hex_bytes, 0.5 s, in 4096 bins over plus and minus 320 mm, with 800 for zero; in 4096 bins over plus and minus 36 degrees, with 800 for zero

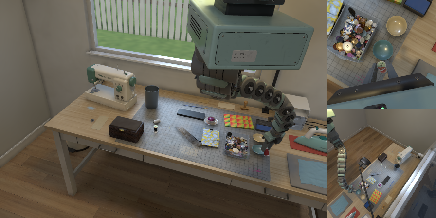R 643 974 1111, -4 97 22, 91 -5 40, 29. Base. Camera 1060, 2 55 84, 100 -4 0

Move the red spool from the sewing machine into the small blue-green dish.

8B0832835704B84A90FFF800800800
